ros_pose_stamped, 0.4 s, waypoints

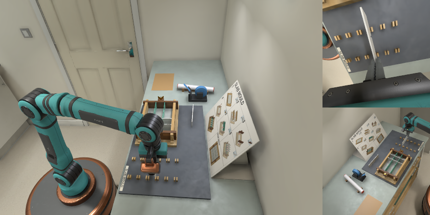R 616 -341 111, 0 0 -100, 96 -28 0, 2. Camera 593 -861 845, 10 77 -63, 98 -19 -7
pose: {position: {x: 0.6160, y: -0.3405, z: 0.1107}, orientation: {x: -0.801, y: -0.599, z: 0.000, w: 0.000}}
gripper: {position: 0.0019}

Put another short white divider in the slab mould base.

pose: {position: {x: 0.6373, y: -0.2835, z: 0.1607}, orientation: {x: -0.720, y: -0.694, z: 0.001, w: 0.000}}
gripper: {position: 0.0000}
